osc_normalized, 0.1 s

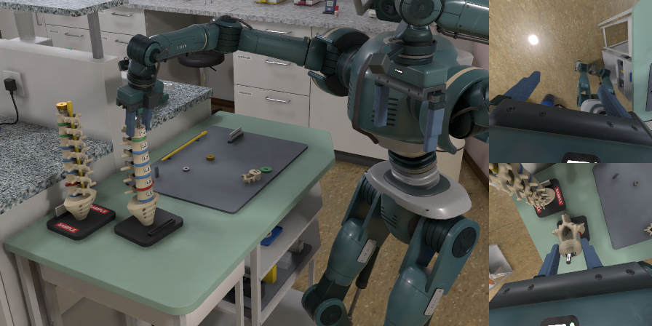R 595 -300 1096, 10 -21 -97, -90 -43 0, 41. L 323 334 1261, 0 0 -100, 0 -100 0, 110. Base. Camera 954 999 1639, -40 -80 -44, -89 46 -2

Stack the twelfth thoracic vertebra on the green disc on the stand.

[0.000, 0.000, 0.000, 0.006, -0.002, 0.000, 0.33, 0.000, 0.000, 0.000, 0.000, 0.000, 0.000, -1.00, 0.000, 0.000, 0.000]
